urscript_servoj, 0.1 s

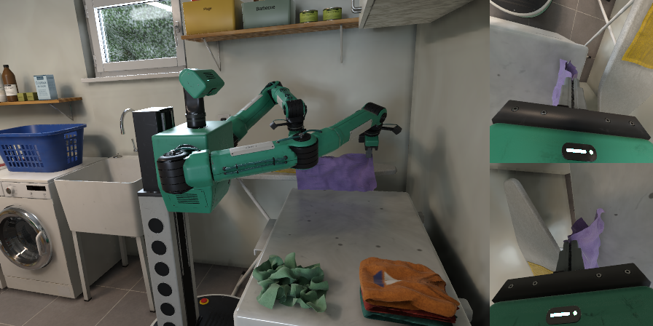R joints 95 -16 -73 35 -81 79 51, 697 253 193, 0 50 -86, -1 -86 -50, 2. L joints 134 51 -114 131 113 -95 73, 400 258 194, -1 24 -97, 0 97 24, 2. Torso joints 554. Base. Camera 528 -1168 551, -24 94 -26, 97 23 -6
servoj([1.6502, -0.2787, -1.2802, 0.6159, -1.4193, 1.3720, 0.8979]) # right
rq_move(250) # right
servoj([2.3360, 0.8901, -1.9979, 2.2907, 1.9741, -1.6636, 1.2660]) # left
rq_move(251) # left
set_torso([0.554])
set_base([0.000, 0.000, 0.0000])

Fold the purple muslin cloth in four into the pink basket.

rq_move(251) # right
servoj([2.3351, 0.8903, -1.9987, 2.2892, 1.9723, -1.6642, 1.2644]) # left
rq_move(252) # left
set_base([0.000, 0.000, -0.0004])
